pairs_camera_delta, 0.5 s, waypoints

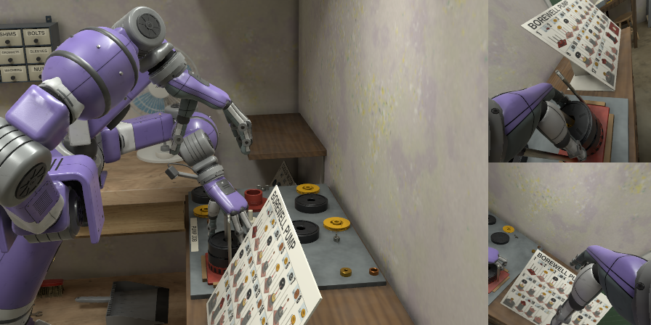R -59 -28 1037, 3 94 33, 99 -6 9, 96, tips 15 -12 123, 21 106 124, 4 106 125, -13 107 122. L -37 175 1385, 2 94 33, -76 -20 61, 89, tips 15 4 125, 24 -101 126, 6 -100 125, -10 -42 56. Base. Camera 707, -3 -94 -33

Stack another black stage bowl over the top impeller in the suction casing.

R: position x=+0 y=+0 z=+0 | L: position x=+0 y=+5 z=+2 grip=+7 thumb thumb_x=+0 thumb_y=+5 thumb_z=-1 index index_x=+0 index_y=-3 index_z=+0 middle middle_x=+0 middle_y=-5 middle_z=+0 ring ring_x=+0 ring_y=+0 ring_z=+1 | base forward=+0 left=+0 turn_left=+0.0
